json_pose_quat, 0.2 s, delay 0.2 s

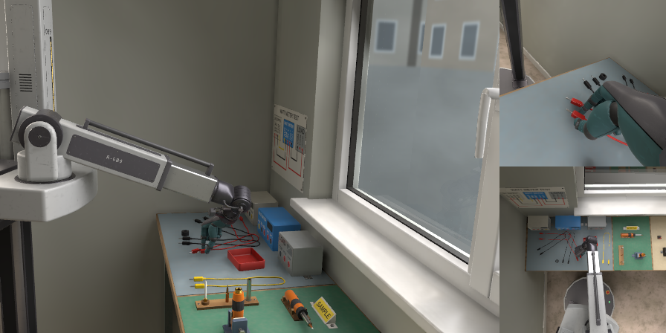R 467 261 24, -16 -14 -98, -65 76 -1, 0, tips 16 40 122, 16 64 122, 7 34 77, -8 29 68, -17 31 60. Base. Camera 767 -1365 678, -10 97 -22, 99 11 4
{"arm": {"position": [0.467, 0.261, 0.024], "rotation": [0.099, 0.342, -0.933, 0.041], "gripper": 0.000, "thumb": [0.016, 0.040, 0.122], "index": [0.016, 0.064, 0.122], "middle": [0.007, 0.034, 0.077], "ring": [-0.008, 0.029, 0.068], "little": [-0.017, 0.031, 0.060]}, "base": [0.000, 0.000, 0.000]}

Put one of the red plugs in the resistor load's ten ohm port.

{"arm": {"position": [0.472, 0.298, 0.025], "rotation": [0.102, 0.127, -0.987, 0.018], "thumb": [0.016, 0.047, 0.119], "index": [0.016, 0.058, 0.121], "middle": [0.007, 0.033, 0.076], "ring": [-0.008, 0.029, 0.066], "little": [-0.017, 0.031, 0.062]}}
